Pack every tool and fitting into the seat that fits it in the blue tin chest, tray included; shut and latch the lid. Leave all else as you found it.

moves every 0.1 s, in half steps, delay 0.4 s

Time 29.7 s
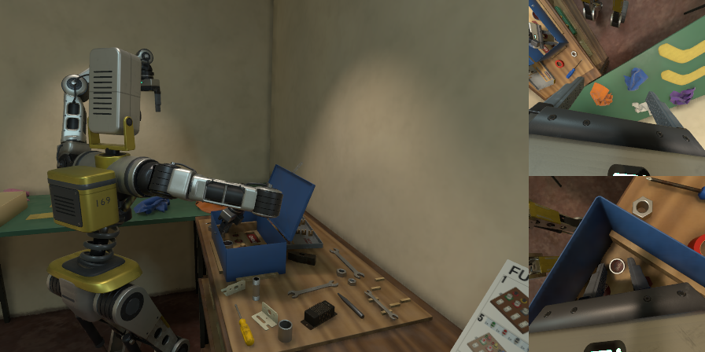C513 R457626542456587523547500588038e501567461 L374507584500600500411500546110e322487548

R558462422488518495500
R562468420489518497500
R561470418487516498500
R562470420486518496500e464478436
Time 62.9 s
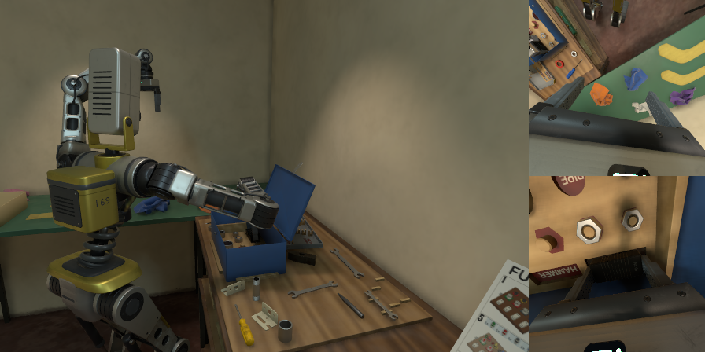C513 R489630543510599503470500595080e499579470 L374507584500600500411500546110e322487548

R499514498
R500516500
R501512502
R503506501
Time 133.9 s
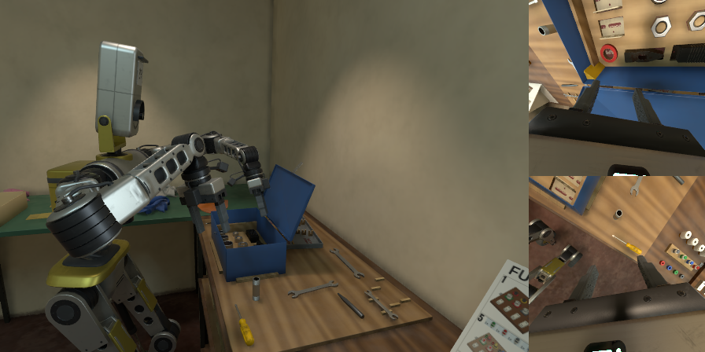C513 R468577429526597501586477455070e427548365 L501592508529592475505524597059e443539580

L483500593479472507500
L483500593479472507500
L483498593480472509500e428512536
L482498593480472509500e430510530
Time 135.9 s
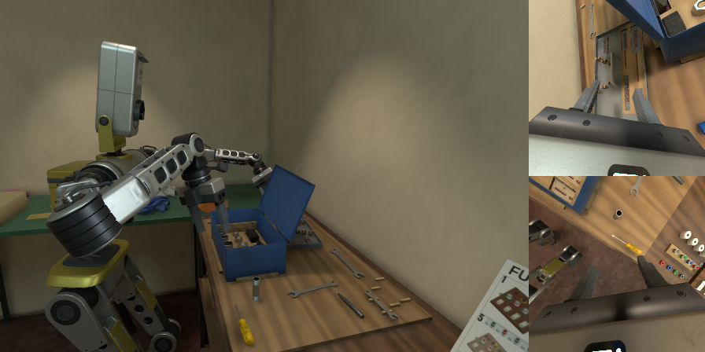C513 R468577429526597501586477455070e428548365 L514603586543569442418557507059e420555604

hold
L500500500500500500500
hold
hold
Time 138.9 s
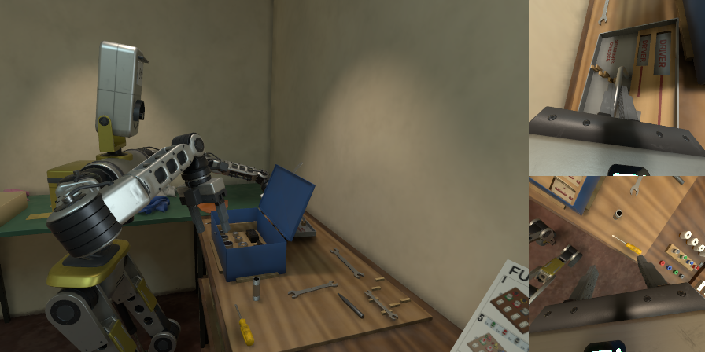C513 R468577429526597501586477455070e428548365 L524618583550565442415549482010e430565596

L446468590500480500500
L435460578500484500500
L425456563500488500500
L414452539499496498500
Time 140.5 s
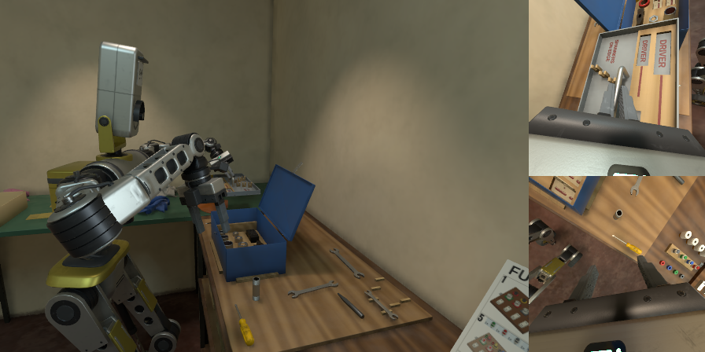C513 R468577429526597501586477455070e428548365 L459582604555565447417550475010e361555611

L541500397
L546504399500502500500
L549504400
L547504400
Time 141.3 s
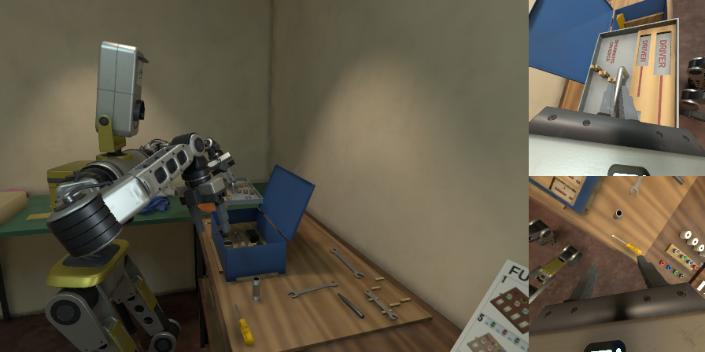C513 R468577429526597501586477455070e428548365 L468580562552565445416550479010e369553613

Re500502500 L523504390498498501500e600496483
L515504388e600490479
L509504389499498498500
L498506390499496498500
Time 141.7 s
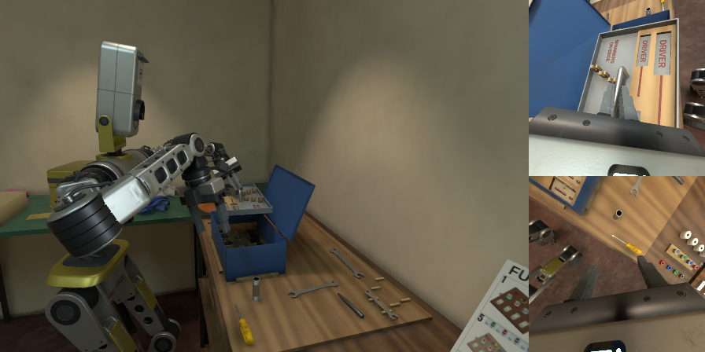C513 R468577429526597501586477455070e428548365 L476581540552565444416550480010e388554614

L491508389
L491512389500498500500
L490520396500496500500e598506428
L491534428
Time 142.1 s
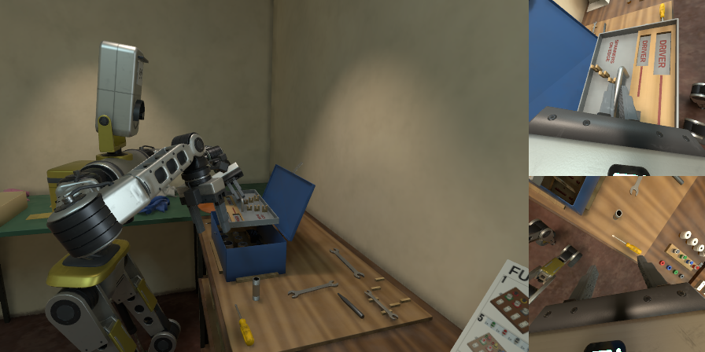C513 R468577429526597501586477455070e428548365 L479583513554565446417550477010e415553606

L494540458
L496526484
L497508495
hold
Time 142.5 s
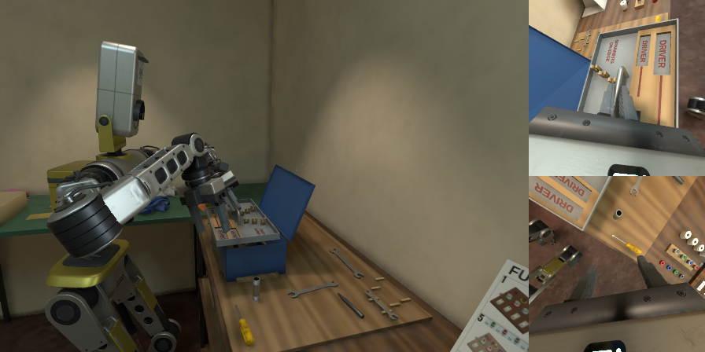C513 R468577429526597501586477455070e428548365 L477587493555564447417550475010e432554595

L500498500
L501498502498500501500
L500502500
L498508501496500502500
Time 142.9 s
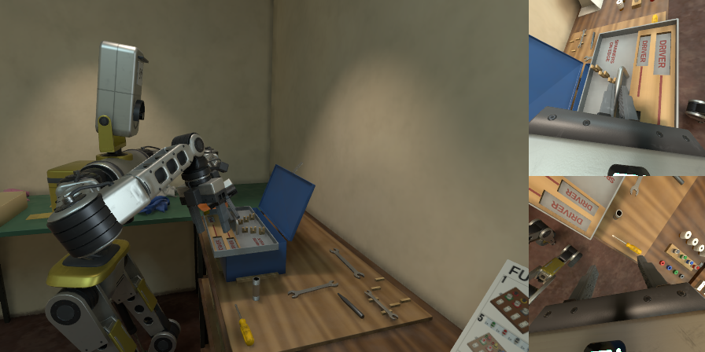C513 R468577429526597501586477455070e428548365 L477592490555565447417550475010e437557591

L498512501
L499512503
L498510501
L500506500
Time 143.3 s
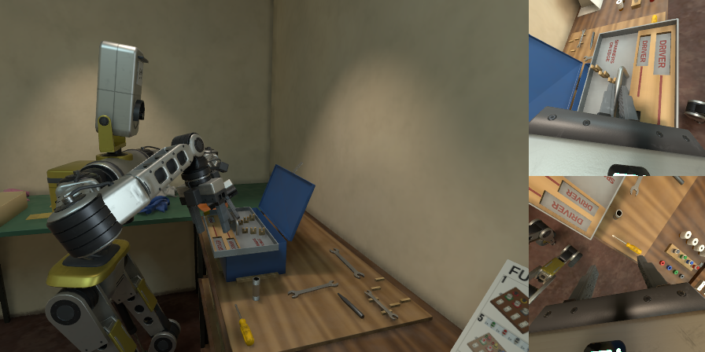C513 R468577429526597501586477455070e428548365 L477593490555564446417549475010e437558591

L500502500
R500500500
hold
hold
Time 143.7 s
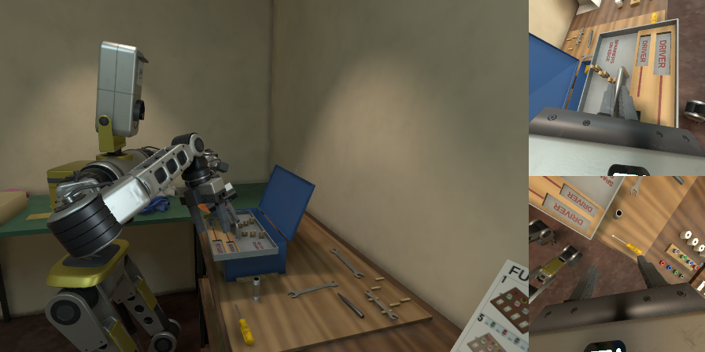C513 R468577429526597501586477455070e428548365 L477595490554564446417549474010e436560591

L500502500500500500510
hold
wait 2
L498500501504498507500
L499502503512496519500
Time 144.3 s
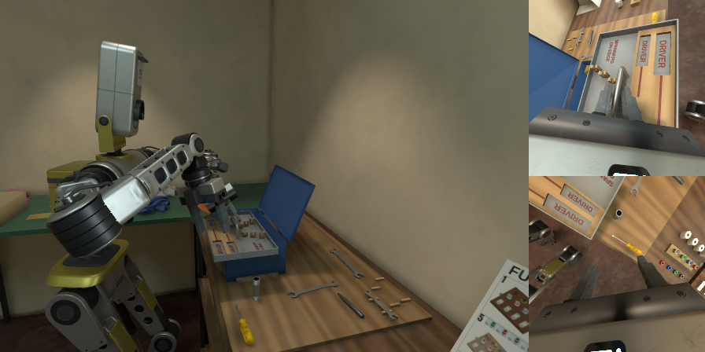C513 R468577429526597501586477455070e428548365 L477596490554564446417549474020e436560591

L501502502518496525500
L498502501520496525500
L496502502520494525500
L496502502520494525500e526468464
L498502501520494525500
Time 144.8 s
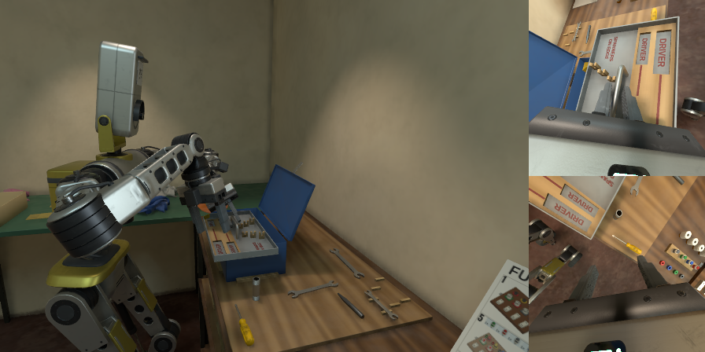C513 R468577429526597501586477455070e428548365 L477596490551570450414544475020e438558589

L498502501520494525500
L496500502520494525500
L497500504522492525500
L499500503522492525500
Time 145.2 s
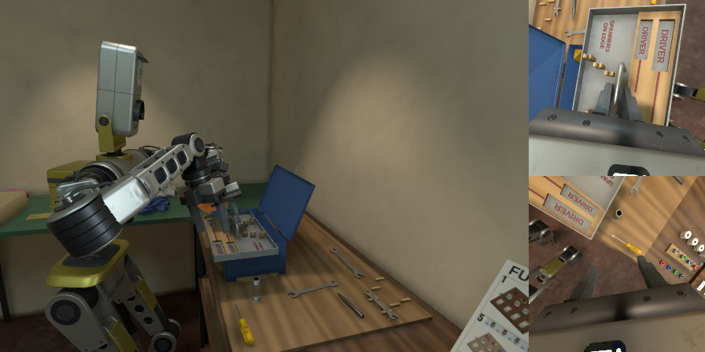C513 R468577429526597501586477455070e428548365 L476596491537585463408530477020e444551582

L496502502522494525500
L496502502521494523500
L497500504523492522500
L499500503518494517500
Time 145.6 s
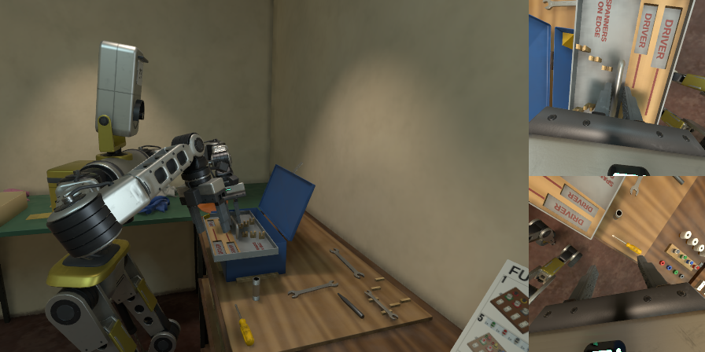C513 R468577429526597501586477455070e428548365 L476597491521596479404516476020e449547573

hold
hold
hold
L500500500500500500480
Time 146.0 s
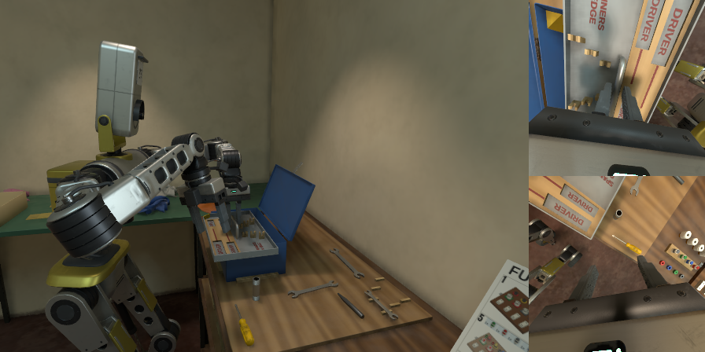C513 R468577429526597501586477455070e428548365 L475597492504600496404502472020e453544563

hold
hold
hold
L498490501500496500500
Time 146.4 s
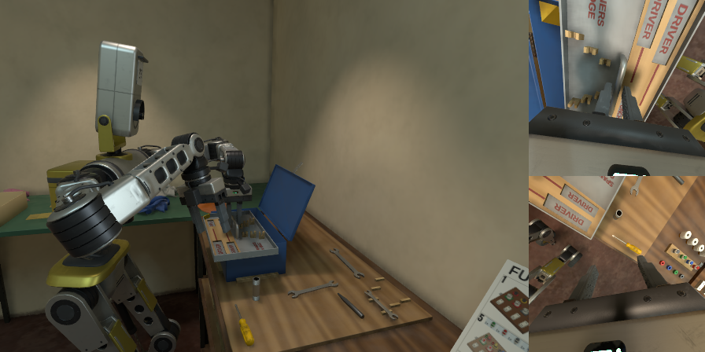C513 R468577429526597501586477455070e428548365 L475597492500600500404500471020e453544561

L495472503500492500500
L481466512500484500500
L459474526500474500500
L445486533500470500500
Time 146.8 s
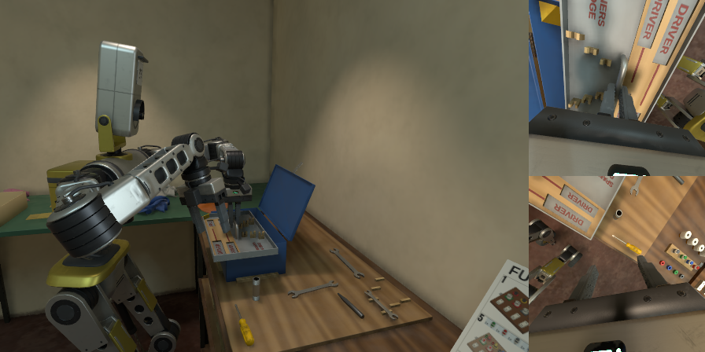C513 R468577429526597501586477455070e428548365 L475597492500600500404500471010e453544561

L444492534500470500500e479486545
L457496525500458500500e483486532
L480498513501436502500e491490516
L496498502501422502500e496488502
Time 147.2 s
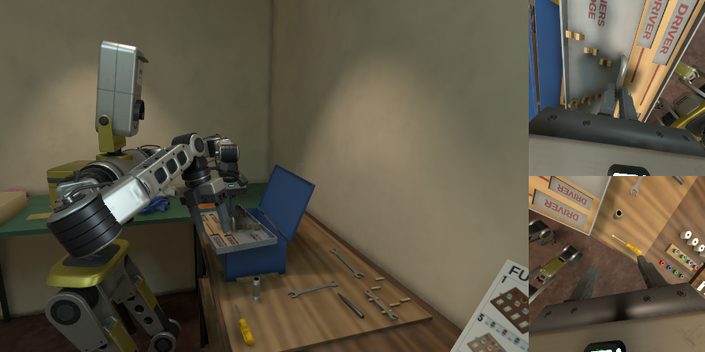C513 R468577429526597501586477455070e428548365 L469592496500600500410500456010e452541564

L502498499500418500500
L500496500500420500500
L500496500500420500500
L500498500500420500500
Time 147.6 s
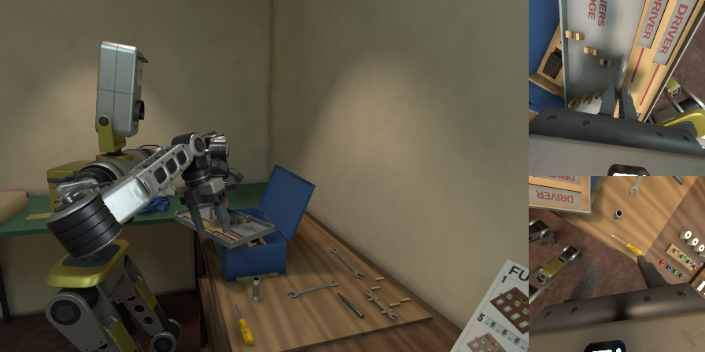C513 R468577429526597501586477455070e428548365 L462592500500600500435500424010e448539571

L499498498500420500500
L500496500502420499500
L500496500502418499500
L500496500500418500500e495480498
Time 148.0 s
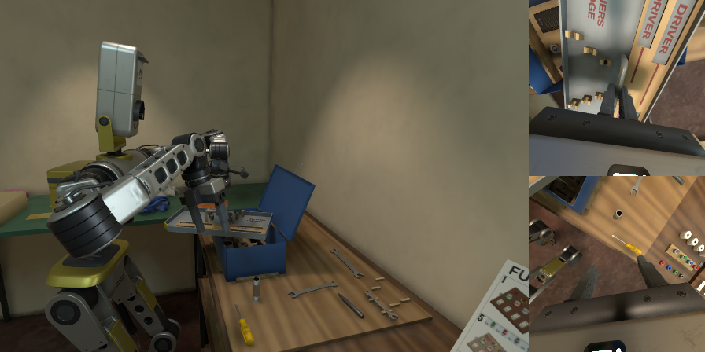C513 R468577429526597501586477455070e428548365 L462592500500600500492500400010e448536571

L500498500500420500500
L498498501500420500500
L498496501500418500500
L500496500500418500500
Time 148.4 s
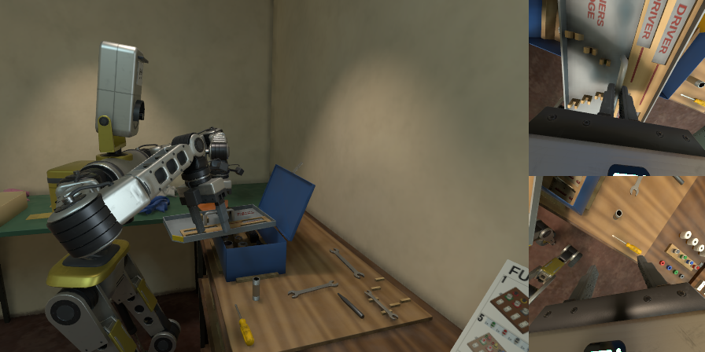C513 R468577429526597501586477455070e428548365 L462592500500600500559500420010e447533571

L499498498500420500500
L511498508501432502500
L531496520500454500500
L548496531500470500500
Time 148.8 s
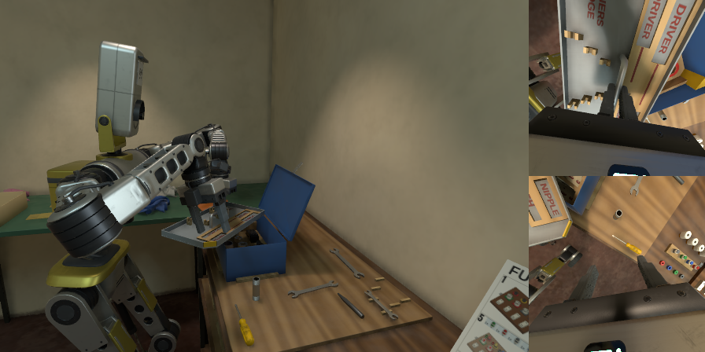C513 R468577429526597501586477455070e428548365 L462592500500600500593500463010e446530571

L556496538500472500500
L557498540502472499500
L557498540502474499500
L553502535499482498500
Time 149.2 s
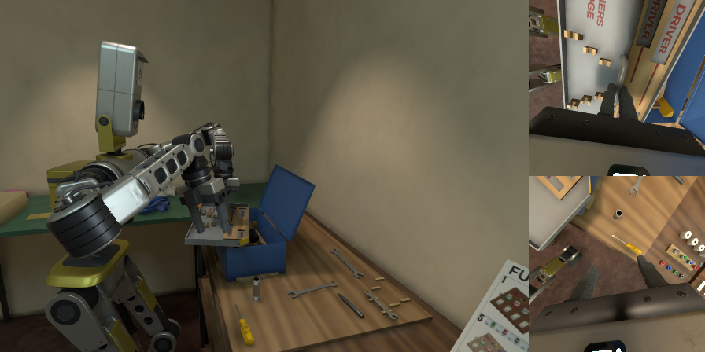C513 R468577429526597501586477455070e428548365 L466592503500600500600500507010e445529571

L539508527
L522508516
L509502504
hold
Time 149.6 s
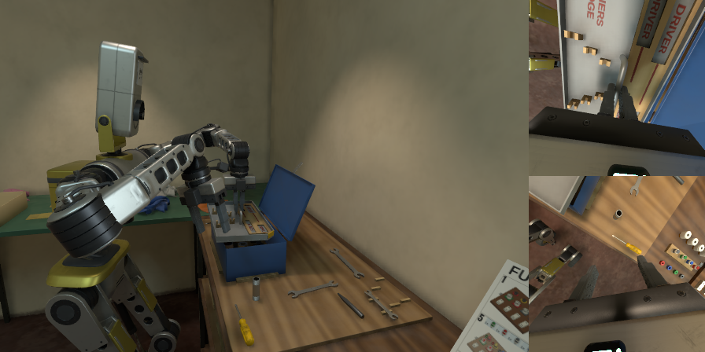C513 R468577429526597501586477455070e428548365 L479592512500600500596500527010e444530574

hold
hold
L500502500
L500506500502498499500e499496498
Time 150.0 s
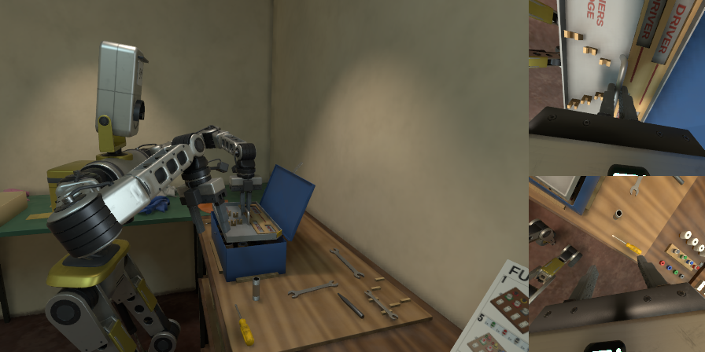C513 R468577429526597501586477455070e428548365 L483594515500600500596500528010e444532575

L498512501e501498497
L499514498500500500500e502504499
L499522498e503510501
L500526500e504512500
L498530501e504512500
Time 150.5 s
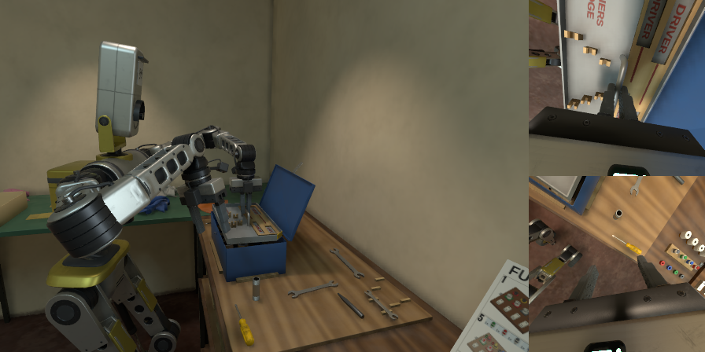C513 R468577429526597501586477455070e428548365 L483595515501600500596499529010e444532575

L498532501e504514500
L500530500e505514497
L500528500e504510498
L499524498
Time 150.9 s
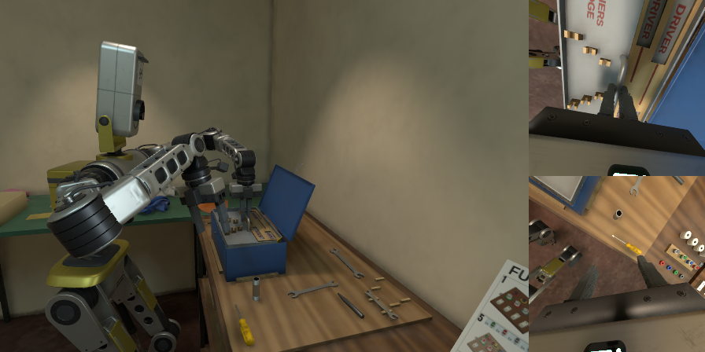C513 R468577429526597501586477455070e428548365 L483601515501600500596499529010e445534575

L500520500
L500514500
L498510501
L500504500
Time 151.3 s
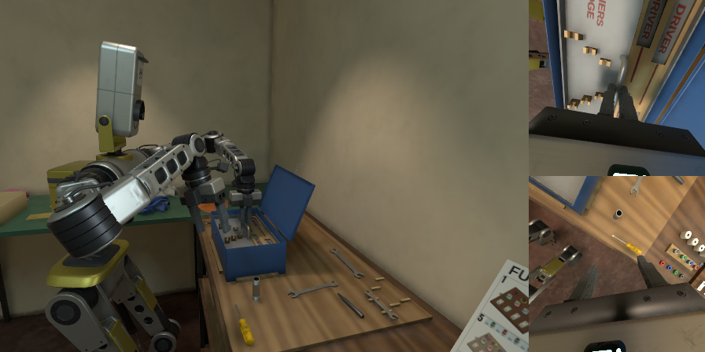C513 R468577429526597501586477455070e428548365 L483608515500600500596500529010e446537575

L500500500
hold
hold
L500500500500500500515
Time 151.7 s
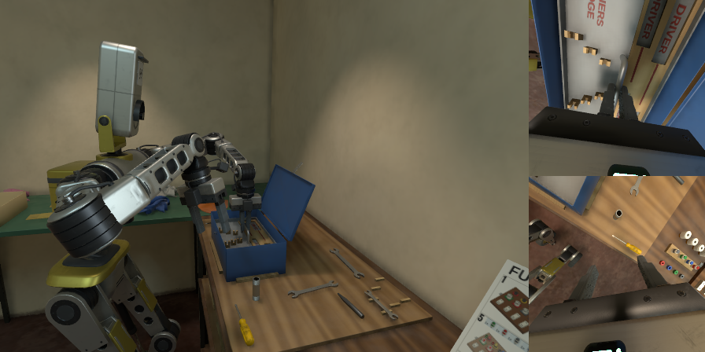C513 R468577429526597501586477455070e428548365 L483612515501600500596499529010e447539575

hold
hold
hold
L498496501
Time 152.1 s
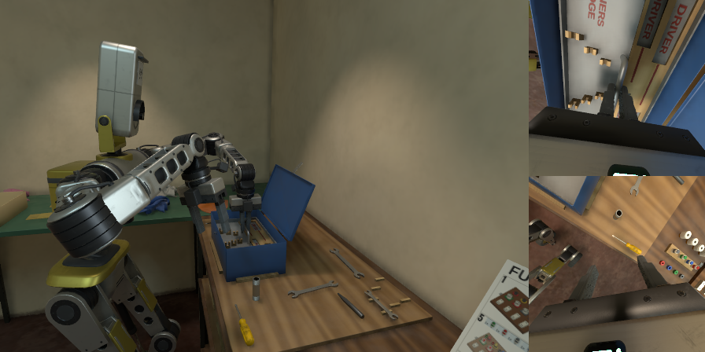C513 R468577429526597501586477455070e428548365 L483612515501600500596499529011e447539575

L497476504500506500500
L493454513500512500500
L481448533500522500500
L472454553500532500500
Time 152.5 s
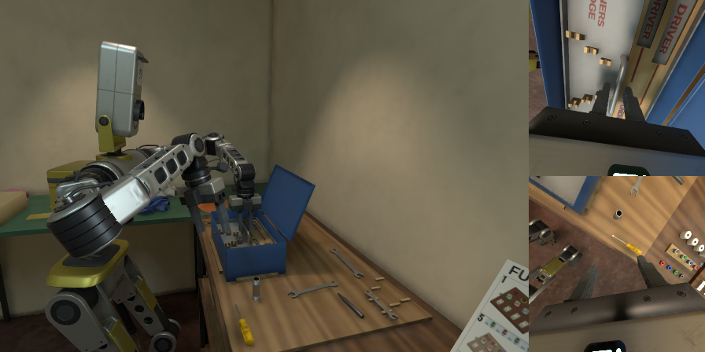C513 R468577429526597501586477455070e428548365 L483612515501600500596499529025e447539575

L465466566501534502500
L462476570501534502500
L460484571500536500500
L460490573500536500500
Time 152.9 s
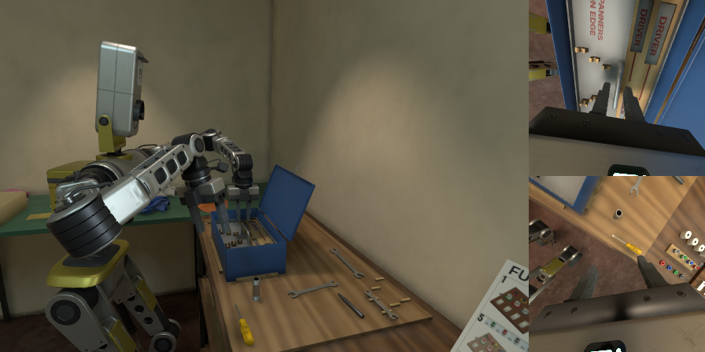C513 R468577429526597501586477455070e428548365 L481602520501600500599499516025e443536579

L461496575501534502500
L465502575501534502500
L468510576501536502500
L468516576501536502500
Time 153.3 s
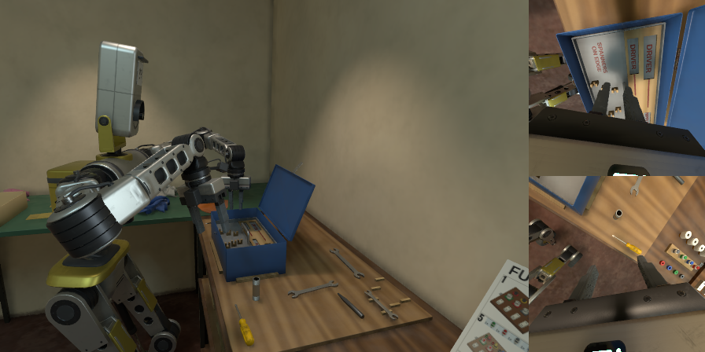C513 R468577429526597501586477455070e428548365 L472598535501600500599499489025e432536592

L470522577500536500500e432522534
L474528575500534500500
L476532574500534500500
L478536573501536502500
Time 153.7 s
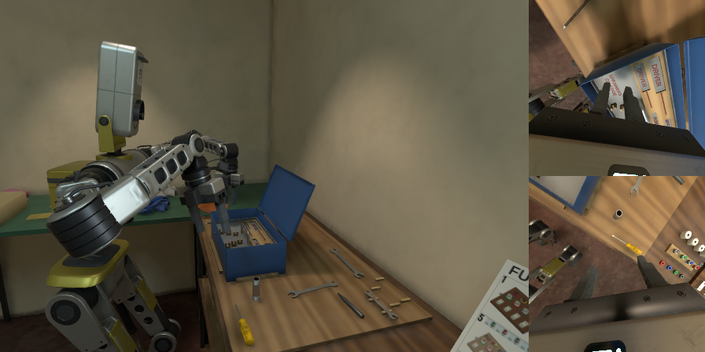C513 R468577429526597501586477455070e428548365 L464599552500600500593500463025e417540604

L479540572502536499500
L480542569502536499500
L481546567500536500500
L484548563500534500500
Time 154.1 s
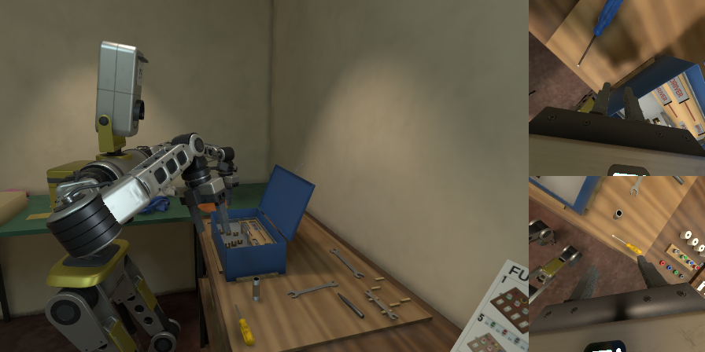C513 R468577429526597501586477455070e428548365 L458605569500600499580499440025e402546611

L488550549500528500500
L491548530500520500500
L496530514502510499500
L500510504
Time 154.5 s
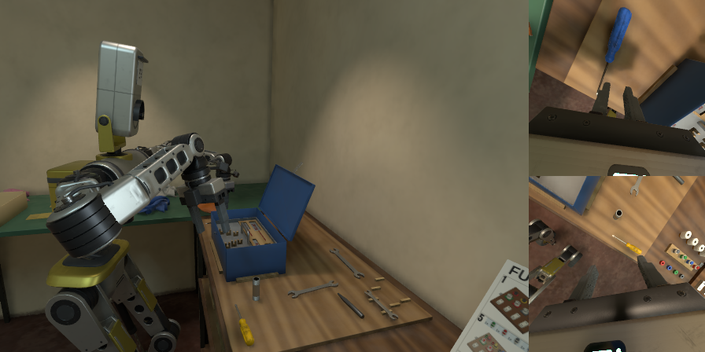C513 R468577429526597501586477455070e428548365 L454616586500600499558499419025e388553614

hold
hold
L500516500
L502532499
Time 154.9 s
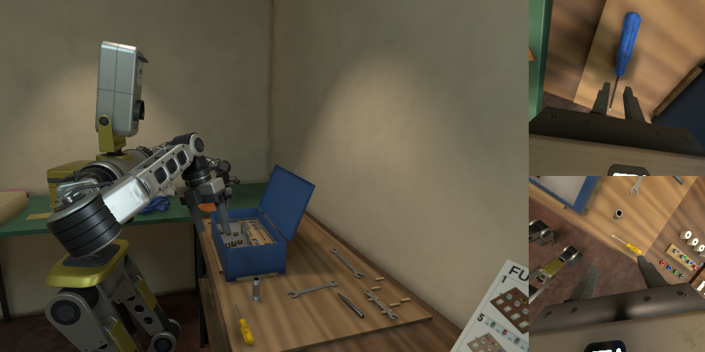C513 R468577429526597501586477455070e428548365 L453623590500600500550500413025e386554614

L503538501
L500536500
L500528500
L500520500
L500510500
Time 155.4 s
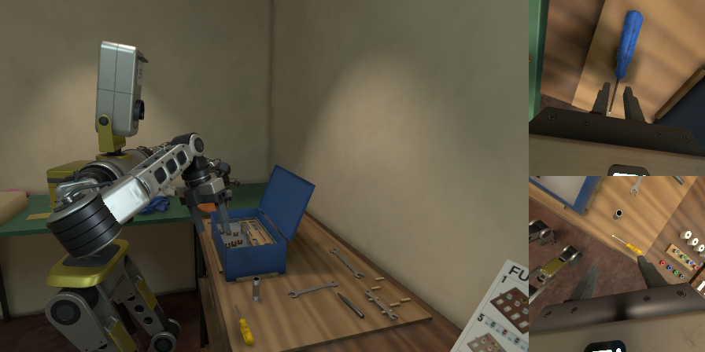C513 R468577429526597501586477455070e428548365 L453627590500600500550500414025e387555614

hold
hold
L500500500500500500475
hold
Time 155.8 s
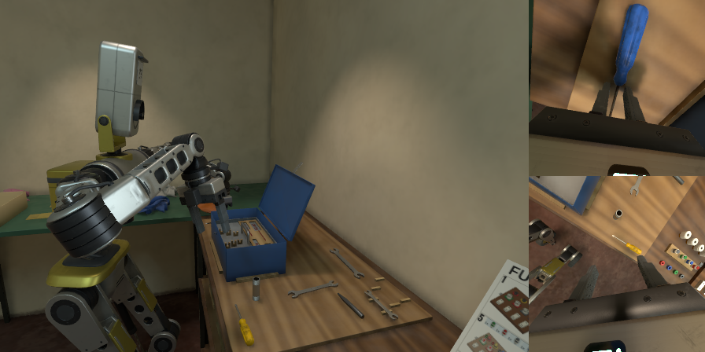C513 R468577429526597501586477455070e428548365 L453633590500600500550500414025e389555614

hold
hold
L500496500
L502472495500494500500
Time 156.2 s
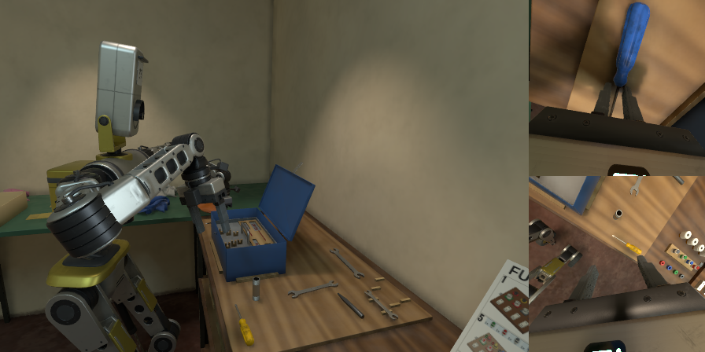C513 R468577429526597501586477455070e428548365 L453633590500600500550500414004e389555614

L503444489500488500500
L508422473500478500500
L512410455500468500500
L517410441501464502500
L517416434501464502500e545470492
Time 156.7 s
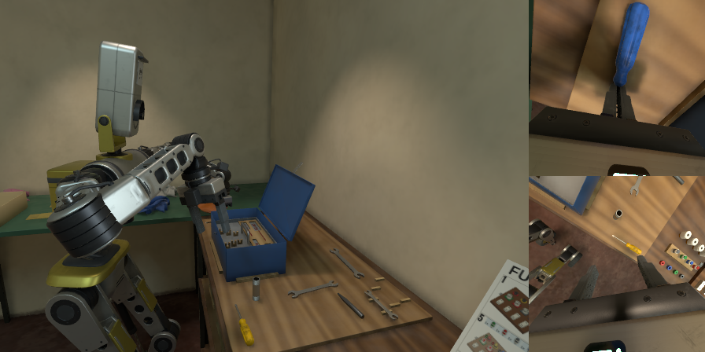C513 R468577429526597501586477455070e428548365 L453631590500600500552500414004e388555614

L521420428500464500500e553464490
L524422426500464500500e560458484
L530428425500464500500
L539434425500464500500
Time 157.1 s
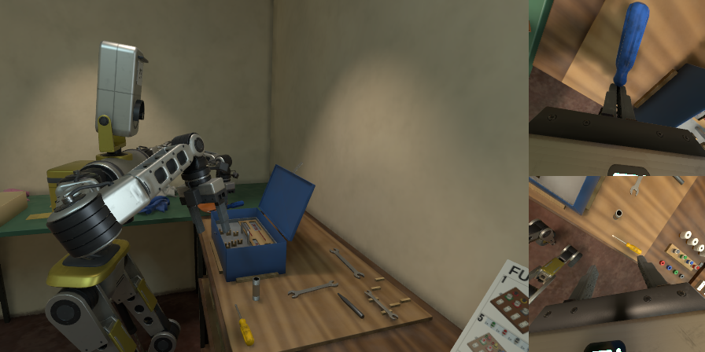C513 R468577429526597501586477455070e428548365 L455612581500600500569500428004e391552613

L549446422500464500500
L560458421500464500500
L571472424499464498500
L579486427499464498500e578466434
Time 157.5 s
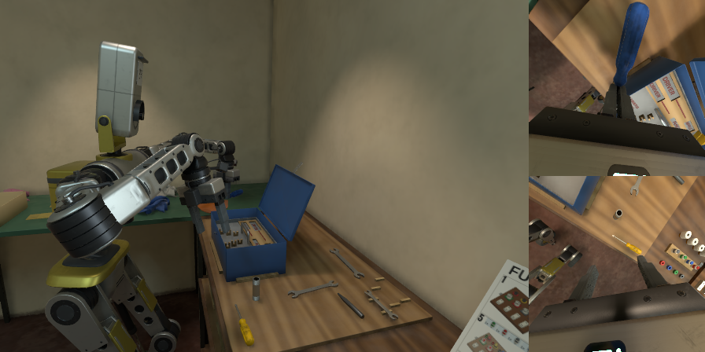C513 R468577429526597501586477455070e428548365 L461595565500600501586500450004e405543610

L582506432499464498500
L582526436499464498500
L568556448500462500500
L554580460502462499500
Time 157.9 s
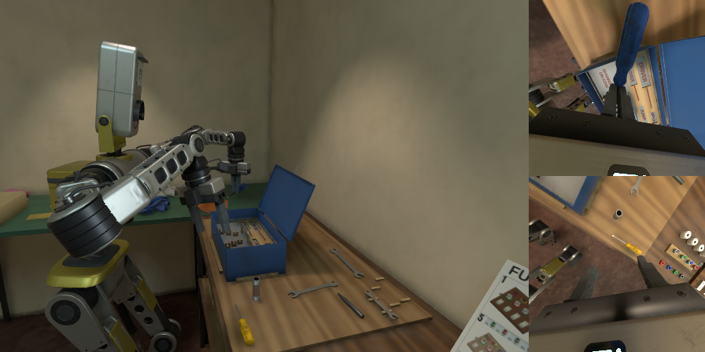C513 R468577429526597501586477455070e428548365 L474586547500600501597500475004e423534599

L537596476501464497500
L520600487499468498500
L510588497499476498500
L503568501502486499500
